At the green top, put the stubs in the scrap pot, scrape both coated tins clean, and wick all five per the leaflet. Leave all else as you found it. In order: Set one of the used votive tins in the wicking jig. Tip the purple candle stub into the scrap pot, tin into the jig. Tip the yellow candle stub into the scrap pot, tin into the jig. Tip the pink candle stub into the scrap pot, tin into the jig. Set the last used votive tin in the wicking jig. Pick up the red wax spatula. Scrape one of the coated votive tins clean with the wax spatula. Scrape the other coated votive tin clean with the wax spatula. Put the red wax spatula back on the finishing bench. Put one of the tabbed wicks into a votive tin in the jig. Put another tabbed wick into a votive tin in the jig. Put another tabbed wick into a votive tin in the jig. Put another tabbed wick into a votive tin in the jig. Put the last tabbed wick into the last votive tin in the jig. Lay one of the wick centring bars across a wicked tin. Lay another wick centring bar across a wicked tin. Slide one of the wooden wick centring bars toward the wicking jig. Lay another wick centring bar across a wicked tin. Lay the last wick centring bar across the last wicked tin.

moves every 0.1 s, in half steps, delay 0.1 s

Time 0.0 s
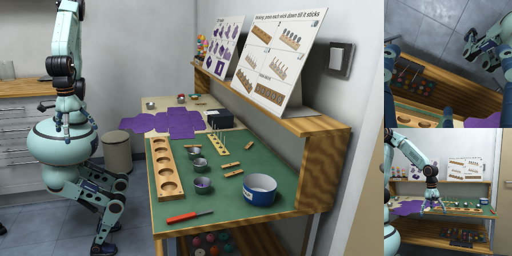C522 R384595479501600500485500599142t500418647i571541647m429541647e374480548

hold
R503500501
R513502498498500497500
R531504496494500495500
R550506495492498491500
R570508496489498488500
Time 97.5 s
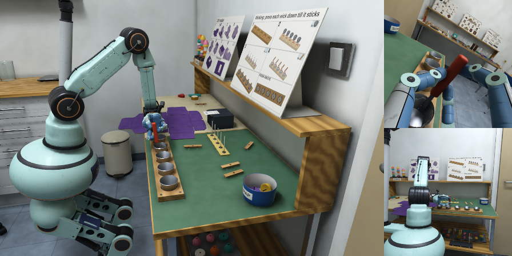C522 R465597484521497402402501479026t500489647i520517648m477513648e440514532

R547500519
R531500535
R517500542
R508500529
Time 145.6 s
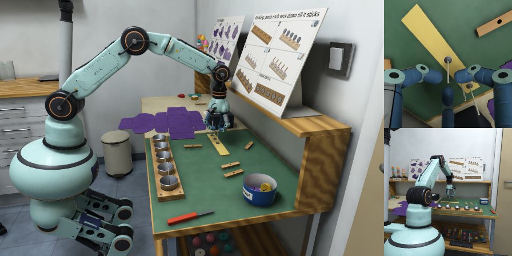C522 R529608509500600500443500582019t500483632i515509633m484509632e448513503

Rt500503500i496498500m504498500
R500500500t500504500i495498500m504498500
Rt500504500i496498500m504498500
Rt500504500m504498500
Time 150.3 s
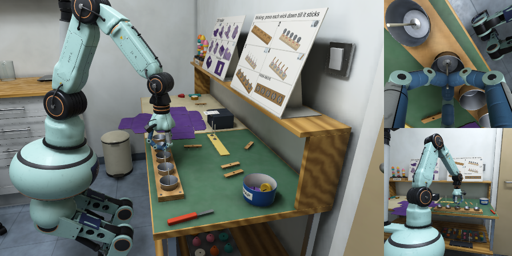C522 R472609466498600497442501582000t500491632i507503632m493504632e415486491

R500502500
R500504500
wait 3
R500496500
R500490500
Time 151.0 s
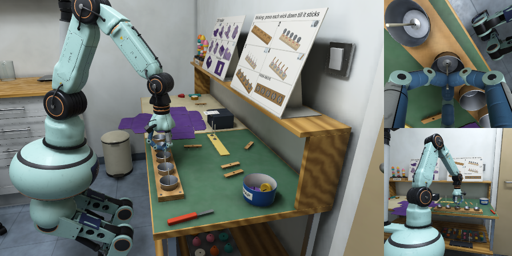C522 R472609466498600497442501582000t500491632i507503632m493504632e416486491

R500492500
hold
hold
Ri499499499
Ri499500500
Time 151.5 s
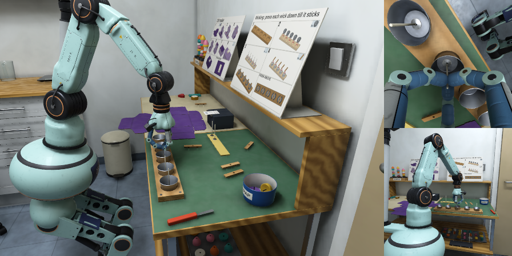C522 R472608466498600497442501582000t500491632i507503632m493504632e415486492

Rt500499500i501501500m499501500
Rt500496500i503502500m497502500
Rt500494500i505502500m495503500
Rt500487501i512507500m488507500
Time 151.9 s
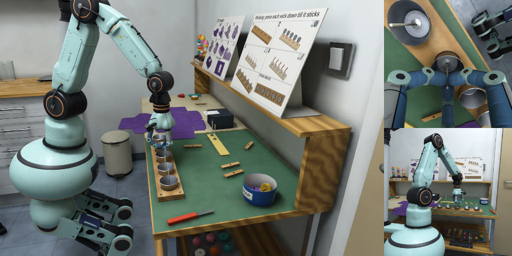C522 R472608466498600497442501582004t500489632i508505633m492505632e415486492

Rt500490500
Rt500493500
hold
hold
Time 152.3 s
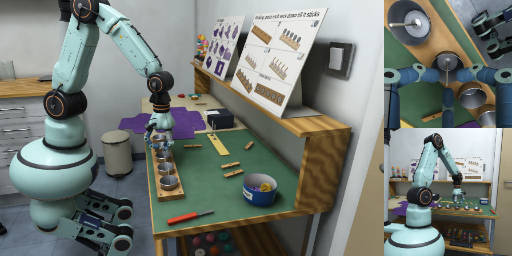C522 R472608466498600497442501582027t500478632i519511633m481511632e415486492

hold
R500498500
R500492500
R501476502
R505462507
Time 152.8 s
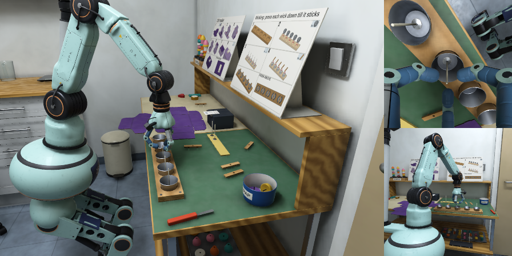C522 R472607466498600497442501582029t500477632i520511633m480511632e414486492

R520462523
R542470539500498500500
R563486561502496499500
R576498576502494499500
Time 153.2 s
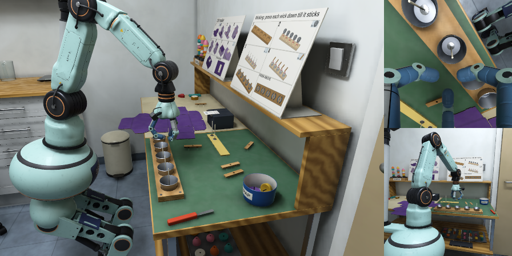C522 R479599473498600497442501581029t500477632i520511633m480511632e412484494

R582506582502494499500
R586506587502494499500
R584506583502494499500
R584508583503494498500
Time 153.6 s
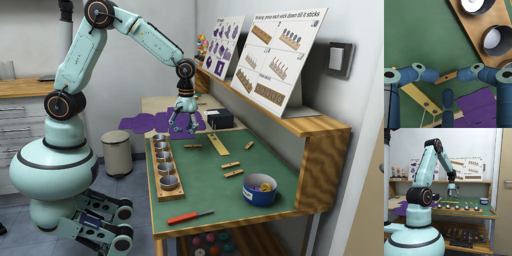C522 R497600490498600497438501579029t500477632i520511633m480511632e423490497

R585508585503494498500
R584506583503494498500
R582506582
R577508578503496498500
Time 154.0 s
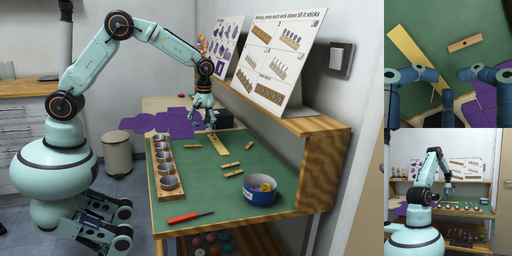C522 R515601509499600499435500576029t500477632i520511633m480511632e436500502

R559506559503496498500
R539504539
R520502518501498497500
hold
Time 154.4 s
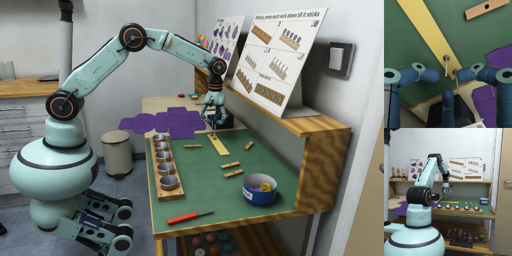C522 R526602520500600500433500574029t500477632i520511633m480511632e445510507

hold
hold
R500514500t500505500i495498500m504498500
R500528500
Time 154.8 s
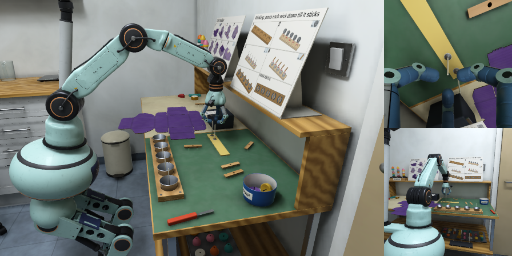C522 R527602520500600500433501574029t500478632i520511633m480511632e445510508

R502534499t500505500i495498500
R499532498t500504500i496497500m504498500
R499520498t500503500i496497500m504498500
Rt500503500i496497500m504498500
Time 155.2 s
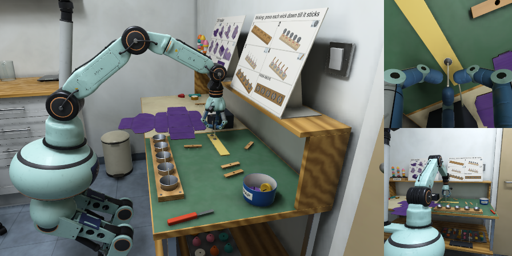C522 R527609520500600500433500574017t500484632i514508633m485509632e447513508

Rt500504500i495497500m504497500
Rt500504500m504497500
Rt500504500m504497500
Rt500501499i498499498m502499499
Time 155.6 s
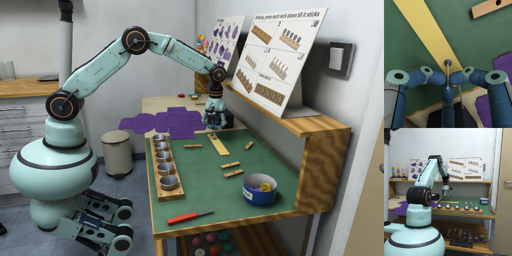C522 R527610520500600500433501574007t500488632i509505633m490506632e447513508

Rt500501500i499499500m501500500
Rt500504500i496497500m504498500
Ri496498501
Rt500504500i496498500m504498500
Rt500500499i498499499m501499499
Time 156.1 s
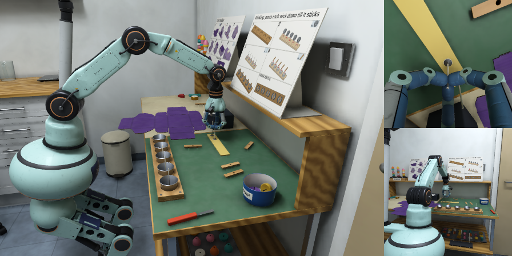C522 R527610520500600500433501574000t500492633i507503633m493504633e447513508

Rt500501499i497499497m502499498
hold
hold
Ri498499498
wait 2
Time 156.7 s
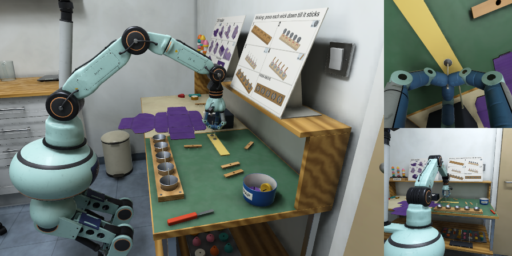C522 R527610520500600500433501574000t500492632i506503633m493504633e447513508

R502492499
R499480496
R489472481
R475468466
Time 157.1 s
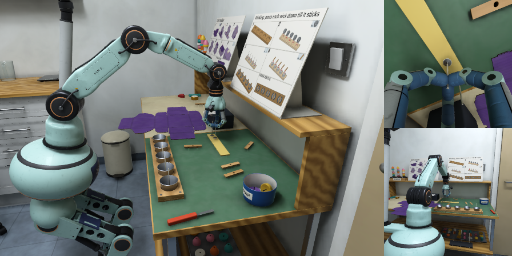C522 R526607519500600500433501574000t500492632i506503633m493504633e447512507

R450474452501500502500
R427482446
R411486444
R405488446
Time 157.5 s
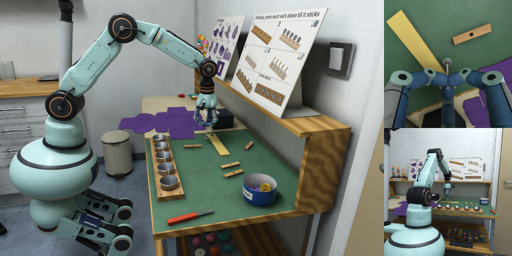C522 R514602509500600500433500574000t500492632i506503633m493504633e438502503

R405488446
R403490447
R401490451
R402492456
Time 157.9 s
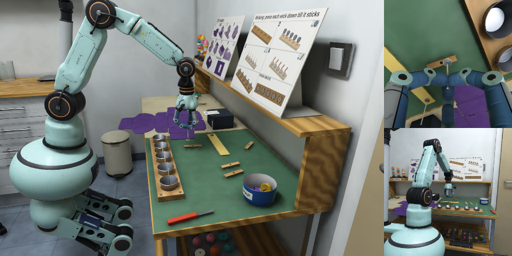C522 R493600497501600500433500574000t500492632i506503633m493504633e422490499

R404494459
R406494462
R429496474
R454498483
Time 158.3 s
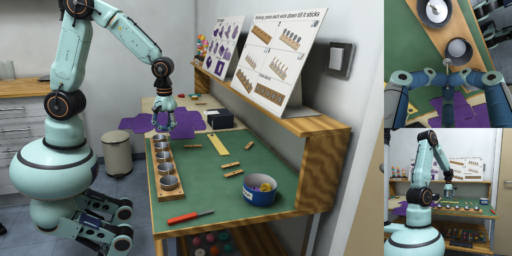C522 R472598489501600500433500574000t500492632i506503633m493504633e406482498

R479500490
hold
hold
hold
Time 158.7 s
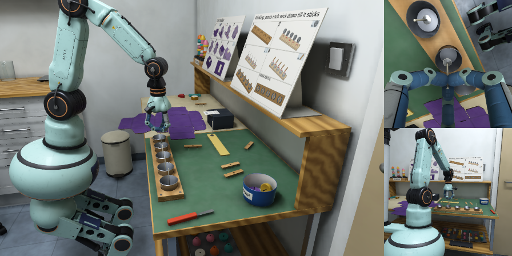C522 R468598487500600500433500574000t500492632i506503633m493504633e401481498

R498508501
R498518504
R499532503
R499540503499500503500
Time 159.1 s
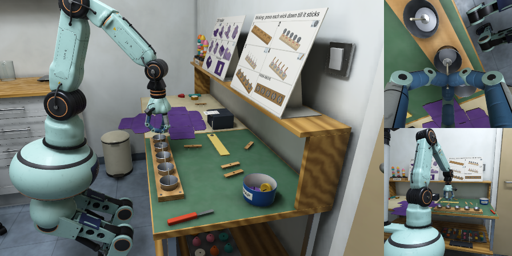C522 R468601488500600500433500574000t500492632i506503633m493504633e403481498

R499538503
R500528500
R499516498
R500506500
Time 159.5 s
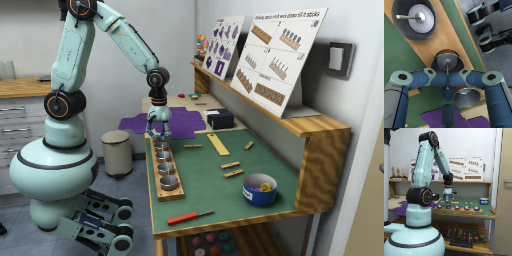C522 R468608488498600500433499574000t500492632i506503633m493504633e409483497

R500502500
R500502500
R500502500
R500502500
R500502500
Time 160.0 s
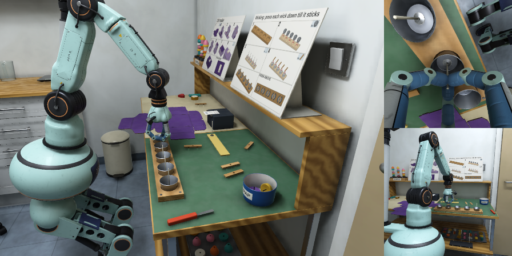C522 R468609488498600500433499574000t500492632i506503633m493504633e409483497

R500504500
hold
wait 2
R500496500
R500490500
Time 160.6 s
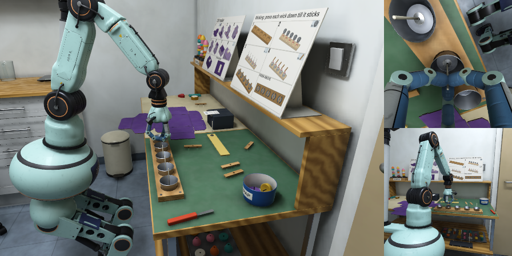C522 R468609488498600500433499574000t500492632i506503633m493504632e410483497

R500492500
R500496500
hold
hold
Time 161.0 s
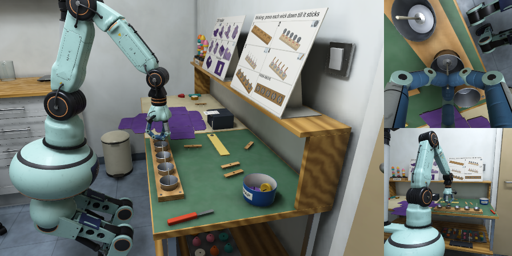C522 R468608488498600500433499574000t500492632i506503633m493504633e408483497

Ri499499499
Rt500501500i499500500m501500500
Rt500499500i501501500m499501500
Rt500496500i503502500m497502500
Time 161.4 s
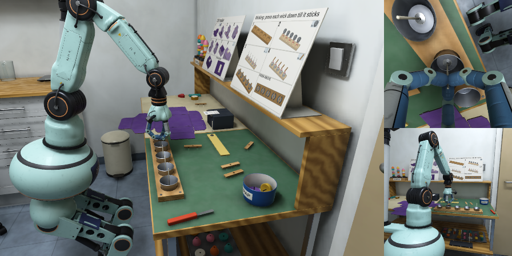C522 R468608488498600500433499574000t500492633i507504633m493504633e408483497

Rt500494500i505503500m495502500
Rt500486501i513507500m488507500
Ri511506500m490506500
Rt500492500
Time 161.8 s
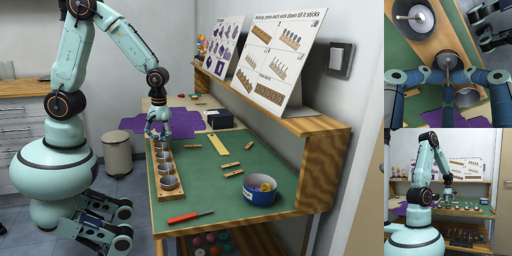C522 R468608488498600500433499574018t500482633i514508633m486508633e408483497

hold
Ri501501500m499500500
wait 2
R500496500
R500482500
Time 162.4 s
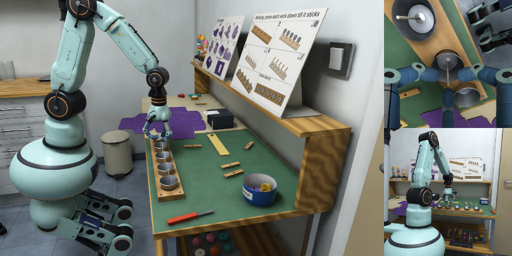C522 R468608488498600500433499574029t500477633i520511633m481511633e408483497

R504468502
R518462512499498498500
R535464527500494500500
R558480545500488500500
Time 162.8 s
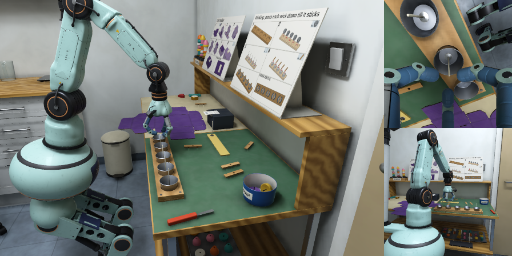C522 R470602489499600500432500574029t500477633i520511633m481511633e405482498

R578496561502484499500
R588504568502482499500
R591506569502482499500
R589508570502482499500
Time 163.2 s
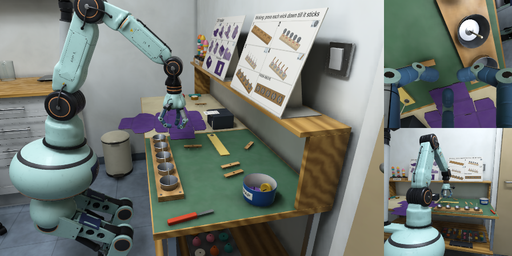C522 R485599501499600500425500566029t500477633i520511633m481511633e415486500

R590508572502482499500
R592506570501482497500
R592506570501480497500
R587508567502482499500
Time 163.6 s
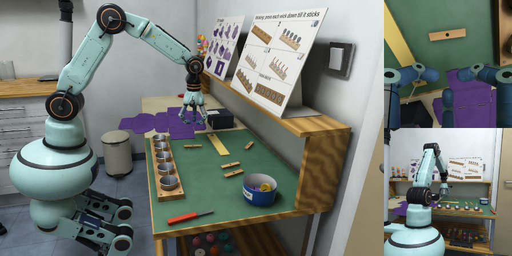C522 R505601516499600499416500555029t500477633i520511633m481511633e430496505

R582508563502484499500
R564506551502488496500
R541502532502492496500
R520500515
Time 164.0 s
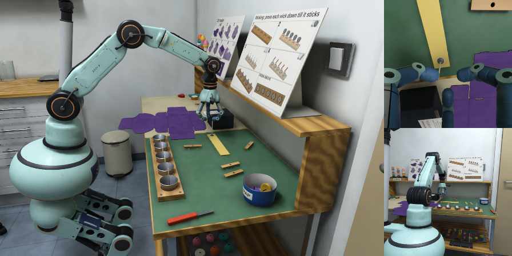C522 R522602529499600500411500545029t500477633i520511633m481511633e443508511

hold
hold
hold
R500514500500498500500t500506500i495497500m504498500
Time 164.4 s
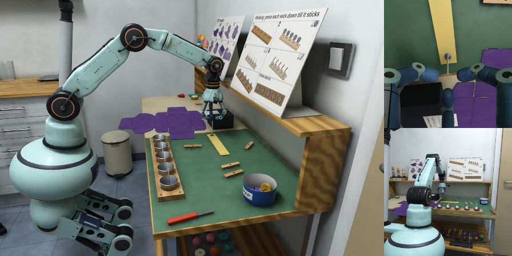C522 R524602531500600500410500543029t500477633i520511633m481511633e444510512

R502530499
R502536499m504498500
R500532500t500504500i495497500m505497500
R500518500t500503500i495497500
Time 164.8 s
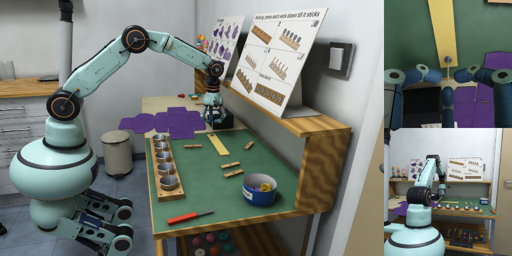C522 R524607531500600500409500542020t500483633i515509633m484509633e446512512

Rt500504500i495497500m504497500
Rt500504500i495497500m505497500
R500500500t500504500
Rt500501499i498499498m502499499
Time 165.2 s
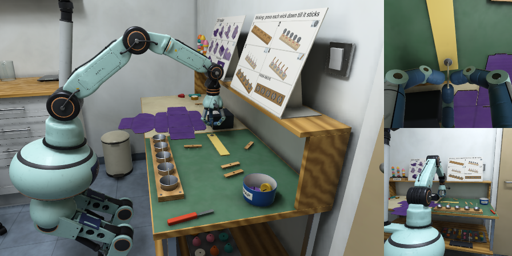C522 R524610531500600500409500542009t500487633i510506633m489506633e446513512

Rt500501500i498499500m502499500
Rt500505500i495497500m505498500
Rt500504500i496498500m504498500
Rt500505500i496498500m505497500
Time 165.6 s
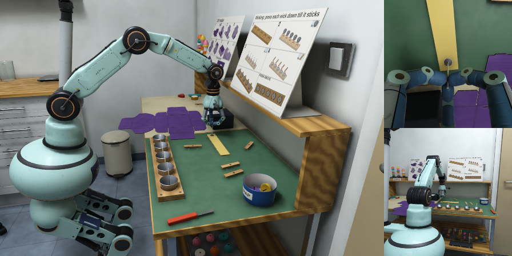C522 R524610531500600500409500542003t500490633i507504633m492505633e446513512

Rt500501499i498499498m502498498
Rt500501498i497498497m503498497
hold
Ri497499497
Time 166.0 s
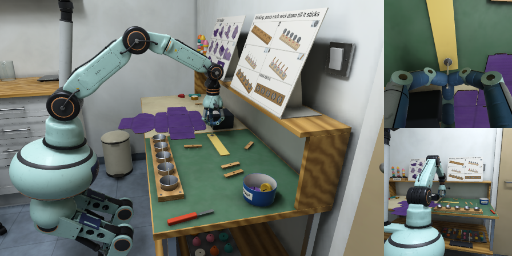C522 R524609531500600500409500542000t500491633i506503634m493504634e446513512

hold
R500498500
R499488498
R491476494
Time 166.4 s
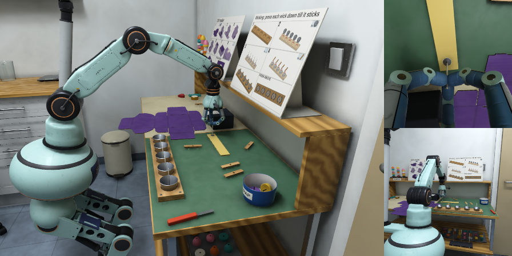C522 R524609531500600500409500542000t500491632i506503633m493504633e446513512

R470468481
R445468470
R415474461
R396482457
